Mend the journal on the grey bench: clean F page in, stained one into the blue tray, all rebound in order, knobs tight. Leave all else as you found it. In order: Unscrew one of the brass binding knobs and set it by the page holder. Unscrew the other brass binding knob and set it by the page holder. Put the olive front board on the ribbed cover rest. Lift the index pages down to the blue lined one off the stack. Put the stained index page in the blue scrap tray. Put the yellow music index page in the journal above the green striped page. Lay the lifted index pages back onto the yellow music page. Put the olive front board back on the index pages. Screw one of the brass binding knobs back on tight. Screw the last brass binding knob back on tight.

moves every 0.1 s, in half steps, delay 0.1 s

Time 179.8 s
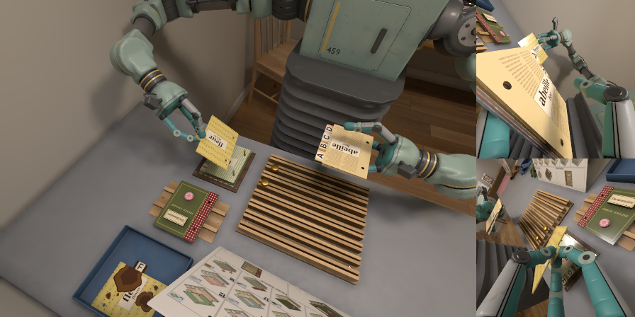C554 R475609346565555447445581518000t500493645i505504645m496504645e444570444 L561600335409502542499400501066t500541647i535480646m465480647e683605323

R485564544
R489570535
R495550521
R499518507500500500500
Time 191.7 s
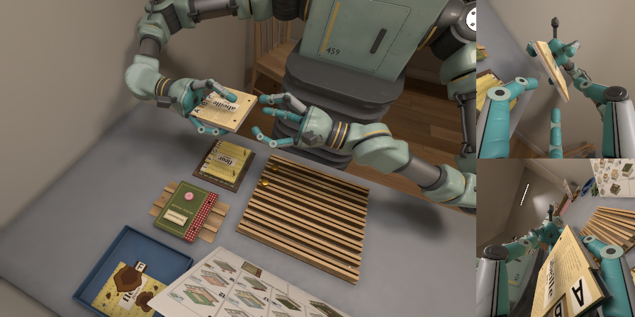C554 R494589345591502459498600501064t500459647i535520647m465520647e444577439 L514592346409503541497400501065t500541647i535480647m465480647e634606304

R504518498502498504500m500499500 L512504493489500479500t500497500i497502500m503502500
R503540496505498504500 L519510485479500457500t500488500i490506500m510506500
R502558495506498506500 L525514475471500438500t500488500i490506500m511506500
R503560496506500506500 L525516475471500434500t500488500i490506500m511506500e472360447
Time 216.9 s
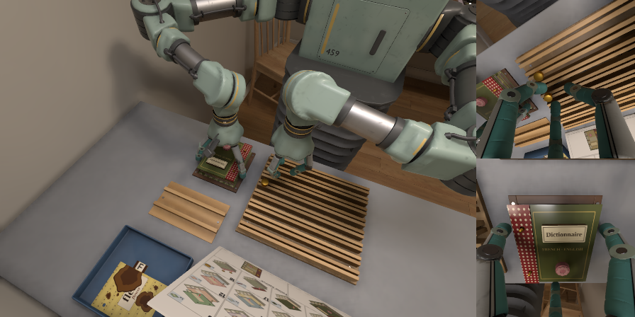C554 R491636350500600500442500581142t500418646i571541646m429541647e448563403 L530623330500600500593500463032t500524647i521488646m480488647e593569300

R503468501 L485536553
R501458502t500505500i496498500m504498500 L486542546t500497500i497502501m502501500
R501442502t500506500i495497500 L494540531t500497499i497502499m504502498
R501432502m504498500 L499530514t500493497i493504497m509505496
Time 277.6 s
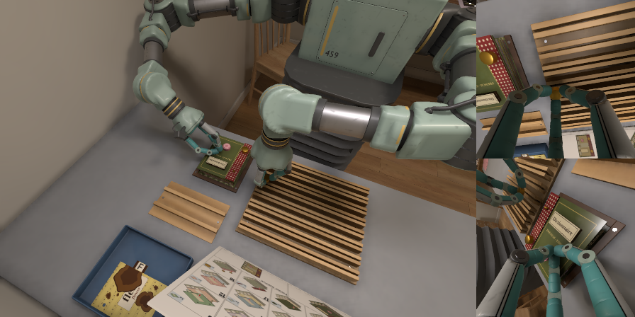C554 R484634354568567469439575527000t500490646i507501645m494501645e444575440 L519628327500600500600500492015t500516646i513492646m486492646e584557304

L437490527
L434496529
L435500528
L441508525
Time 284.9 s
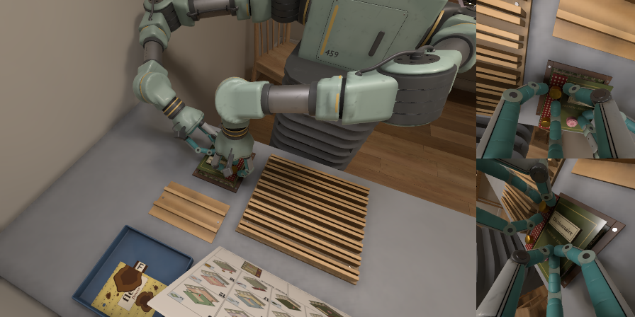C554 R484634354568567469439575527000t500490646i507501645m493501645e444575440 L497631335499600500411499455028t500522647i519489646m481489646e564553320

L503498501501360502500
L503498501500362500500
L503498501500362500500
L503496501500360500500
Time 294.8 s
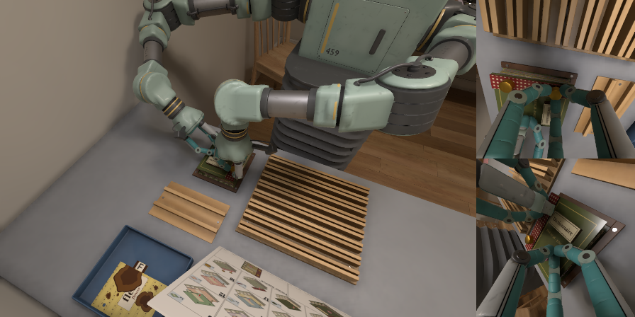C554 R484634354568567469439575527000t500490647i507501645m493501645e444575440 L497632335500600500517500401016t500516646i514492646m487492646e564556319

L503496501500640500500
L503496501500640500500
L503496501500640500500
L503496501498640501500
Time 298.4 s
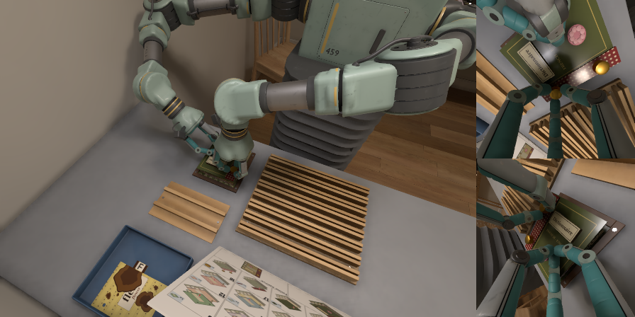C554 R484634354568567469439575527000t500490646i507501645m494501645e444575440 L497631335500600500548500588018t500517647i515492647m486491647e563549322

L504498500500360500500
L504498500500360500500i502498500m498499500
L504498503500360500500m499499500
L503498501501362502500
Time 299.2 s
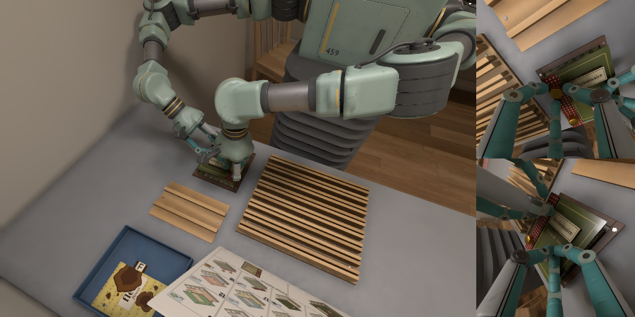C554 R484634354568567469439575527000t500490646i507501645m494501645e444575440 L497631335499600500404499527028t500522647i519489647m481489647e563550321

L503498501500362500500
L503498501500362500500
L503498501500360500500
L503496501501360502500
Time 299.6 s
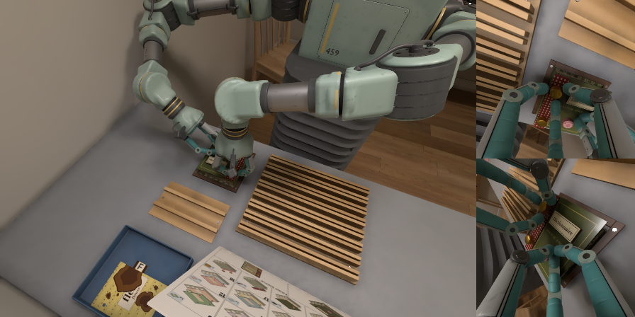C554 R484634354568567469439575527000t500490646i507501645m494501645e444575440 L497631335500600500416499446028t500522647i519489647m481489647e563551321

L503496501501360502500e500520496
L503498501501362502500
L503498501502362499500
L503498501502360499500
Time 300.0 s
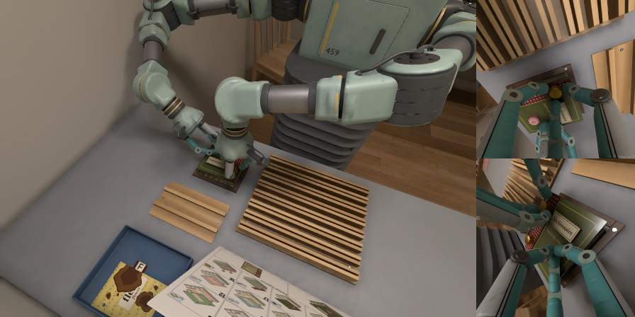C554 R484634354568567469439575527000t500490646i507501645m494501645e444574440 L497631335499600500486500401028t500522647i519489647m481489647e564553320

L503498501500360500500
L503498501500360500500
L503498501500362500500
L503496501501362502500
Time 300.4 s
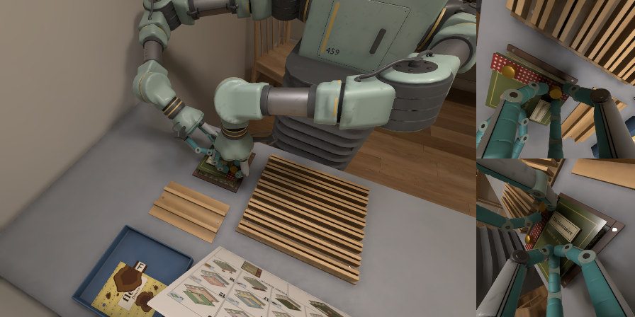C554 R484634354568567469439575527000t500490646i507501645m494501645e444574440 L497631335500600500565500424028t500522647i519489647m481489647e564555319

L503498501501374502500
L503500501501416502500
L503504501t500494500i496503500m505503500
hold
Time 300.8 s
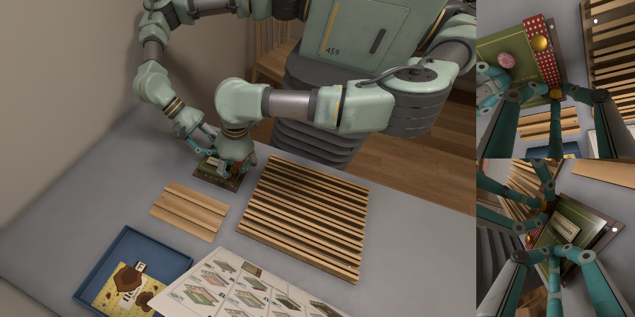C554 R484634354568567469439575527000t500490646i507501645m494501645e444574440 L497631335499600500599501489028t500522647i519489647m481489647e565557319

Lt500494500i495503500
Lt500494500i495503500m505503500
Lt500499500i497501500m501501500
Lt500495497i495503497m506504496
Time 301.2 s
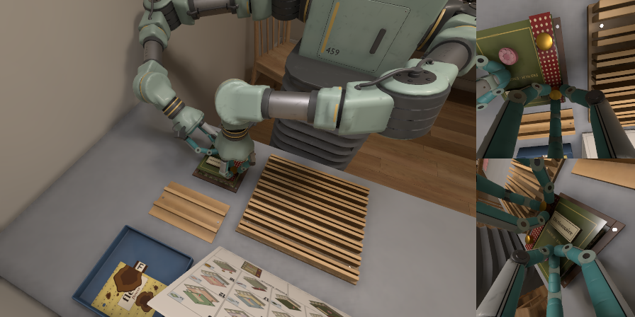C554 R484634354568567469439575527000t500490646i507501645m494501645e444574440 L497632335499600500600501492018t500516648i515492648m485491648e565558319

Lt500491495i490506494m511507493
Lt500488494i486508492m515509491
L503496501500514500500
L503496501500556500500
L503496501500600500500
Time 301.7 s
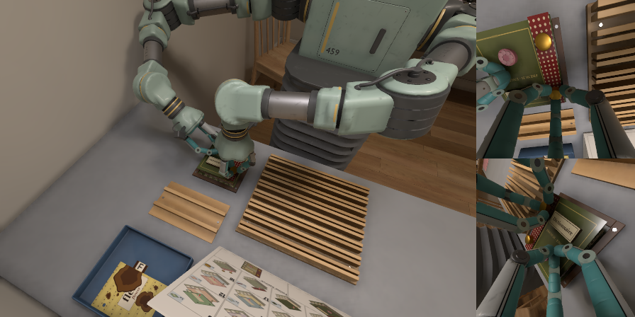C554 R484634354568567469439575527000t500490646i507501645m494501645e444574440 L497632335499600500600501491015t500516647i514492646m486492646e565558319

L503496501498628501500
L503496501498638501500
L503496501498640501500
L503496501499640498500
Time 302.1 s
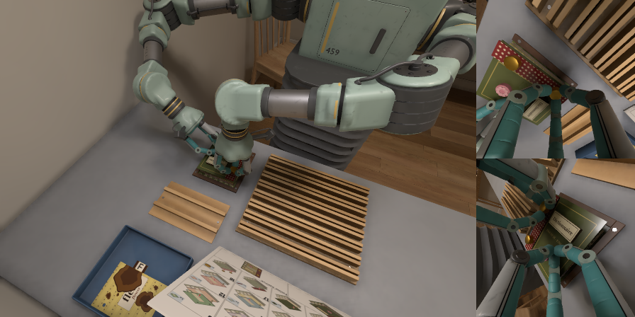C554 R484634354568567469439575527000t500490646i507501645m494501645e444574440 L497632335499600500564501423015t500516647i514492646m486493646e564556319

L503496501499638498500
L503496501500638500500
L503496501498640501500
L503496501498640501500
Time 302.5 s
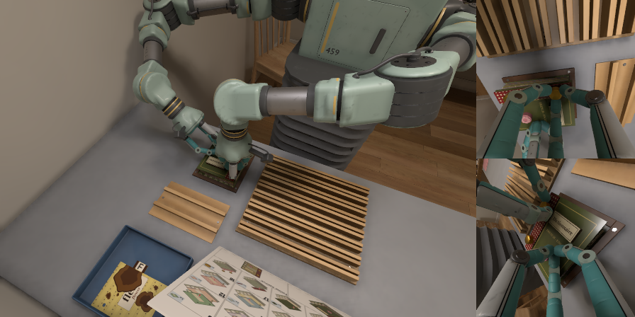C554 R484634354568567469439575527000t500490646i507501645m494501645e444574440 L497632335500600500485500401015t500516647i514492646m486493646e564553320

L503496501498640501500
L503496501500638500500i488508493m515507493
L503496501500638500500
L503496501500640500500
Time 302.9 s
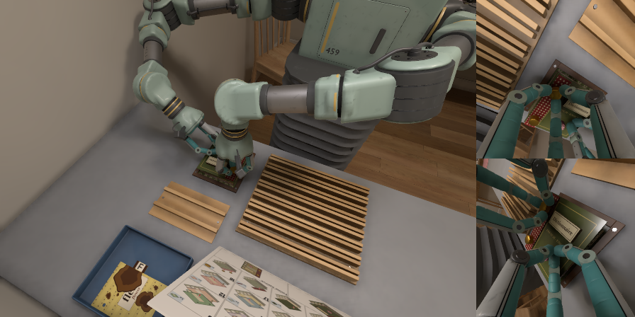C554 R484634354568567469439575527000t500490646i507501645m494501645e444574440 L497632335500600500416500446015t500515647i514492646m486492647e563552321

L503498501500640500500
L503498501500640500500
L503496501498640501500
L503496501498640501500
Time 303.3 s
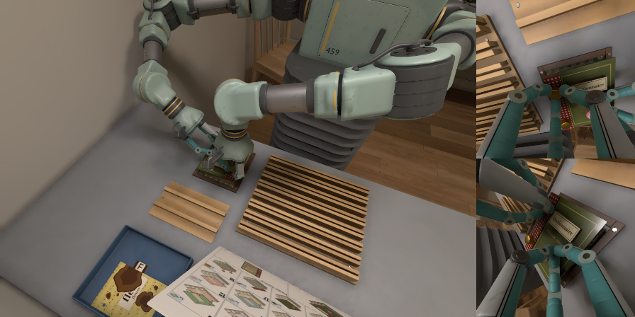C554 R484634354568567469439575527000t500490646i507501645m494501645e444574440 L497632335500600500404500528015t500515647i514493646m487492647e563550321

L503496501500640500500
L503498501500638500500
L503498501500638500500
L503496501500638500500
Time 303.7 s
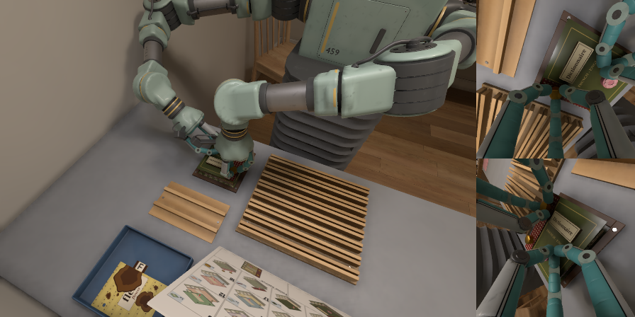C554 R484634354568567469439575527000t500490646i507501645m494501645e444574440 L497632335500600500457500590015t500515647i514493646m486492647e563549322

L503496501500640500500
L503496501500640500500
L503498501500640500500
L503496501500626500500
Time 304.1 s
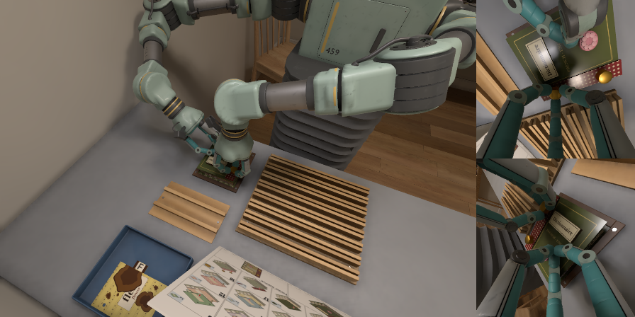C554 R484634354568567469439575527000t500490646i507501645m494501645e444574440 L497632335500600500530500596015t500515647i514493646m487492647e563549322

L503496501500582500500
L503496501500538500500
hold
hold
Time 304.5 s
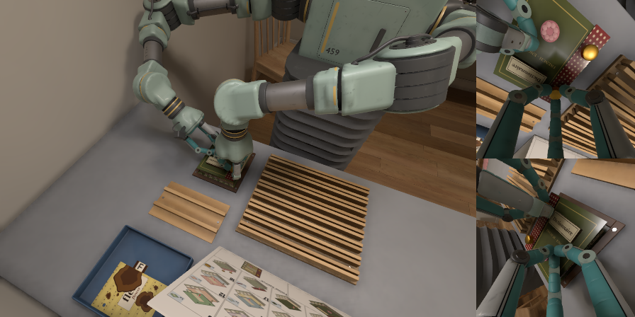C554 R484634354568567469439575527000t500490646i507501645m494501645e444574440 L497632335500600500577500564015t500515647i514493646m487492647e562548322

L503496501500492500500i488507493m514507492
Rt500503498 L503496501500456500500t500495498i494503497m507504497
L503494501500414500500t500501500i500499500m499500500
L503494501501382502500t500502500i501499500m498500500
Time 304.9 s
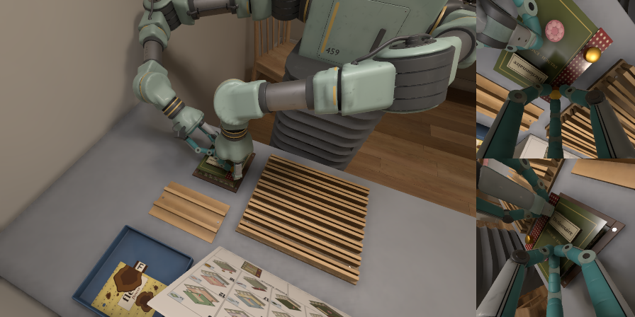C554 R484634354568567469439575527000t500490646i507501645m494501645e444574440 L497632335500600500567500574016t500516647i515493647m487492647e562548322

L503494501501370502500t500503500i502498500m497499500
L503494501500368500500t500503500i503498500m497499500
L503496501500368500500t500504500i504497500m495498500
L503496501500368500500i503498500m497498500
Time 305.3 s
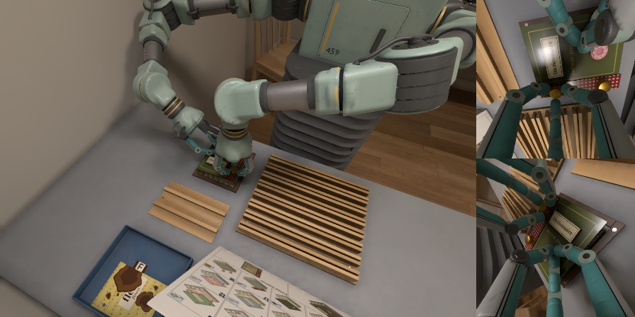C554 R484634354568567469439574527000t500490646i507501645m494501645e444574440 L497631335500600500496500600023t500519647i517491647m483490647e563548322

L503498501500368500500m498499499
L504498500500368500500
L503498501500368500500
L503498501500368500500e499518498
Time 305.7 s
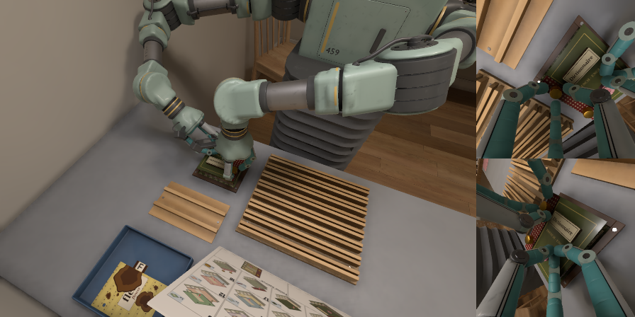C554 R484634354568567469439575527000t500490646i507501645m494501645e444574440 L497631335500600500432500574028t500522647i519489647m481489647e563549322

L503498501500368500500
Rt500504499 L503498501501368502500
L503496501501370502500
L503498501500370500500
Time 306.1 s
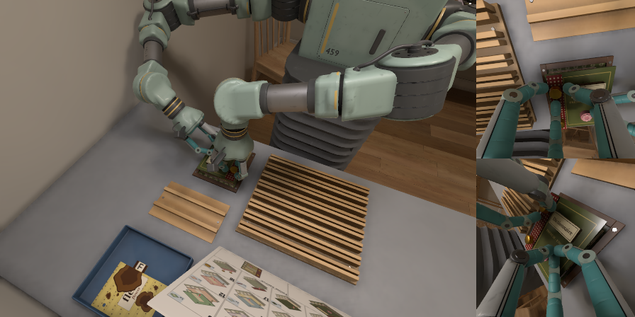C554 R484634354568567469439575527000t500489646i507501645m494501645e444575440 L497631335500600500400500502028t500522647i519489647m481489646e563551321

Rt500504498m502503499 L504498503500368500500
L504498503500368500500
L504498503500368500500
L503498501500368500500
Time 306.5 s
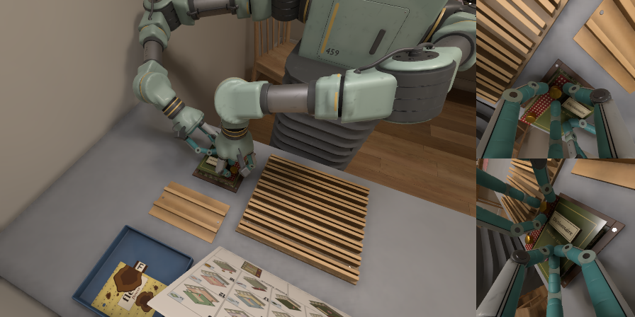C554 R484634354568567469439575527000t500490646i506501645m493501645e444575440 L497631335499600500436500423028t500522647i519489647m481489646e564552320

L503498501500368500500
L503498501501368502500
Rm503503500 L503498501501376502500
L503500501501414502500
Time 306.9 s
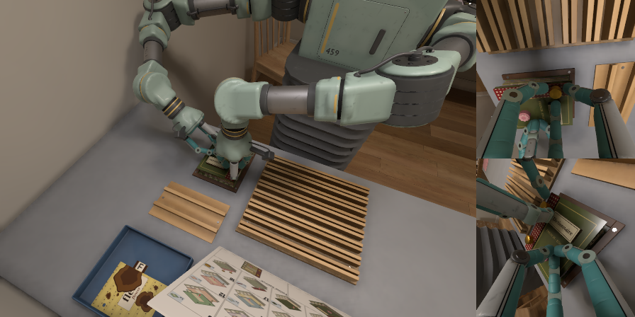C554 R484634354568567469439575527000t500490646i506501645m493501644e444575440 L497631335500600500501500400028t500522647i519489647m481489646e564553320

L503504501500456500500t500495499i496502500m503502500
Lt500494499i495502500m504502500
Lt500494500m504502500
Lt500495500i495503500m504502500
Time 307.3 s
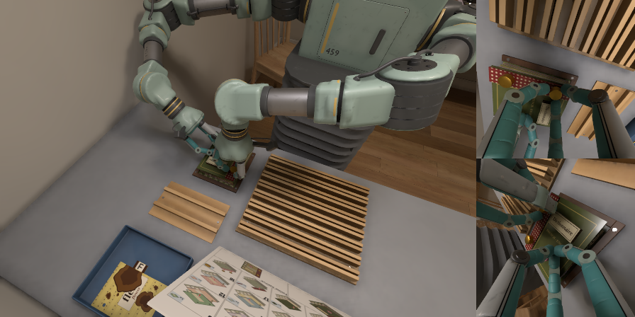C554 R484634354568567469439575527000t500490646i506501645m493501645e444575440 L497632335499600500539500408021t500518646i516491647m483490646e564554320

L503498501t500501500i495503500m504502500
Li499500500m502501500
Lt500495498i495503497m505503498
Lt500489496i490506494m510506494
L502500499500508500500t500487495i486508492m514508492
L503498501500544500500i486508492
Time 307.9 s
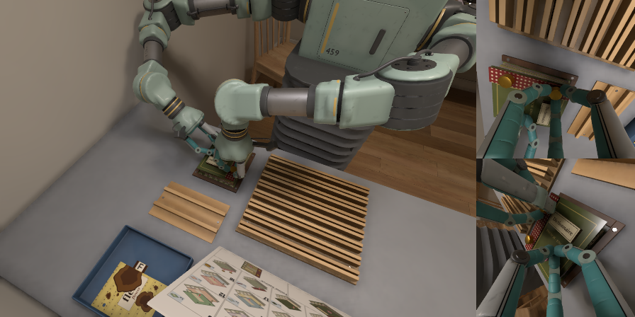C554 R484634354568567469439575527000t500490646i506501645m493501645e444575440 L497632335499600500539500408016t500516647i514492647m486492647e564554320

L503498501500586500500
L503498501500616500500
L503498501500628500500
L503498501500630500500
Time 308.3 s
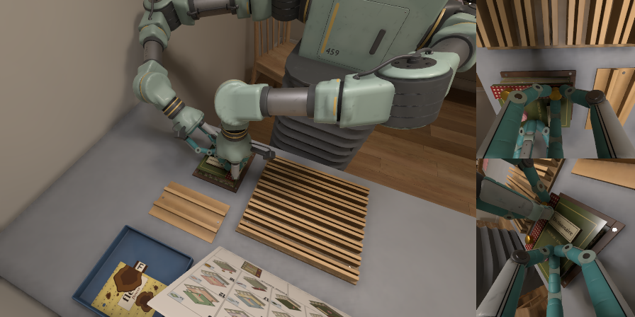C554 R484634354568567469439574527000t500490646i507501645m493501645e444575440 L497632335500600500508500400015t500515646i513492646m486492646e564554320

L503498501498630501500
L503498501498630501500
L503498501500630500500
L503498501500630500500
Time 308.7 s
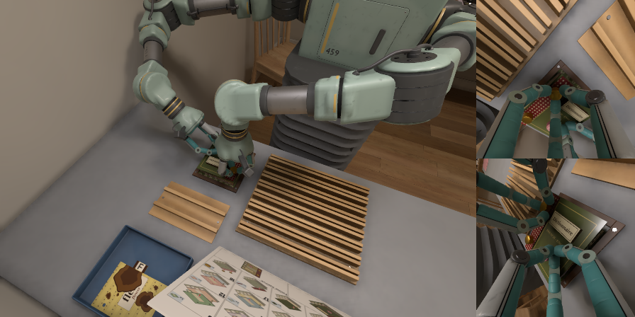C554 R484634354568567469439575527000t500490646i507501645m493501645e444575440 L497632335499600500428499431015t500515646i513492646m486492646e563552321

L503498501500630500500
L503498501498630501500
L503498501498630501500
L503498501500630500500i488509493m513506493
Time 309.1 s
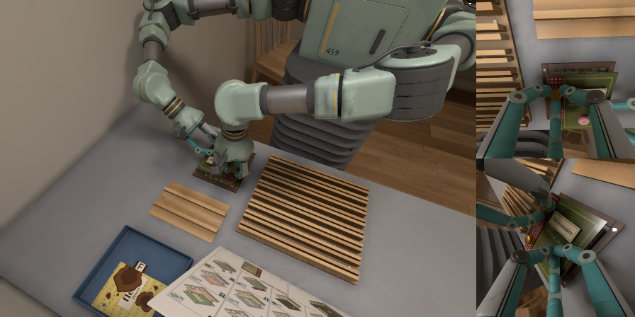C554 R484634354568567469439575527000t500490646i506501645m493501645e444575440 L497632335499600500400499503015t500515646i513491646m486492646e563551321

L503498501500630500500
L503498501500630500500
L503498501498630501500
L503498501498630501500
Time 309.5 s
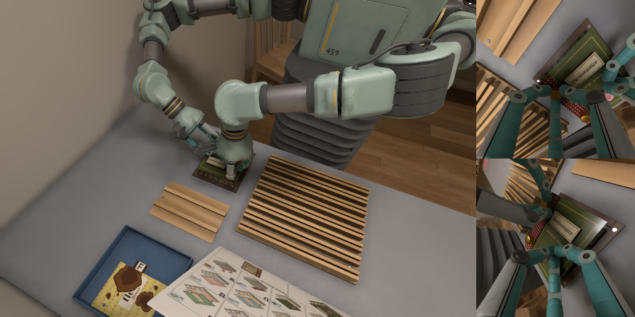C554 R484634354568567469439575527000t500490646i507501645m493501645e444575440 L497632335499600500432499573015t500515646i513492646m486492646e563550321

L503498501500622500500
L503498501500586500500
hold
hold
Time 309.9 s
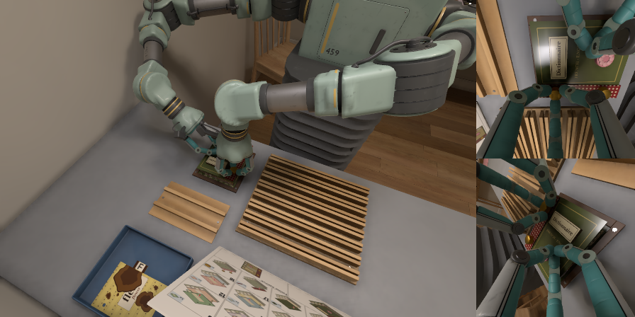C554 R484634354568567469439575527000t500490646i506501645m493501645e444575440 L497632335499600500497500600015t500515646i513492646m486491646e563549322

Rm503503500
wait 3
Lt500488494
L504500500
hold
hold
Lt500485492i484512490m517508490
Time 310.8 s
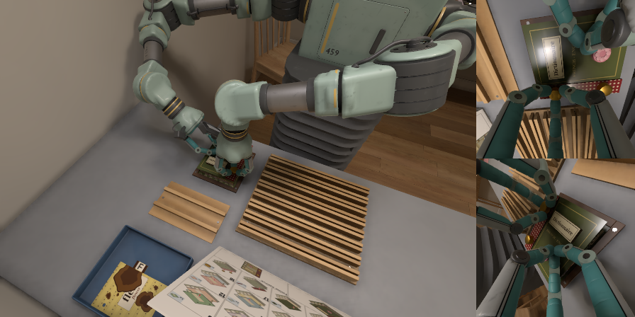C554 R484634354568567469439575527000t500490646i507501645m494501645e444575440 L497632335499600500502500600015t500515646i513491646m486492646e563549322

L502502499500504500500t500476485i473518479m529515479
L502502499500514500500t500468477i464523466m537520466
L502502499500528500500t500468477
L504500500498536501500
